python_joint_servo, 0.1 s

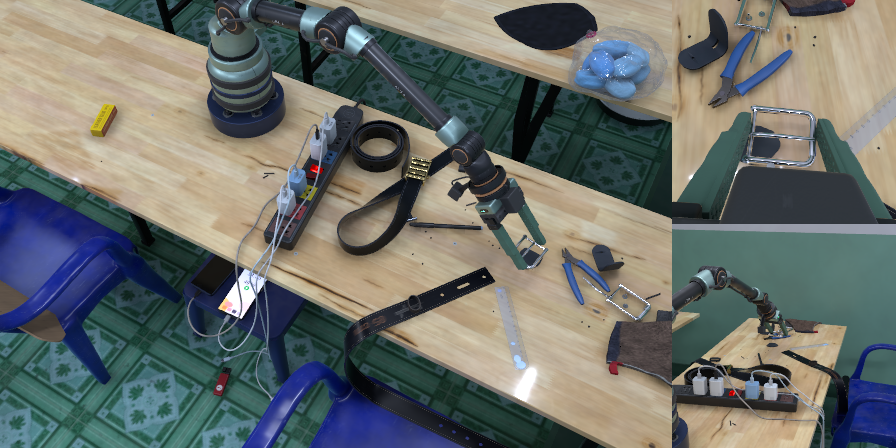R joints 9 71 47 20 1, 715 -108 542, 65 -10 -75, -16 -99 -1, 57. Camera 818 -879 1596, -34 50 -80, 86 51 -5
arm.servo_j([0.149, 1.235, 0.827, 0.357, 0.010])
arm.gripper.move(0.057)

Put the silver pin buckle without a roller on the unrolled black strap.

arm.servo_j([0.210, 1.096, 1.083, 0.239, 0.010])
arm.gripper.move(0.047)
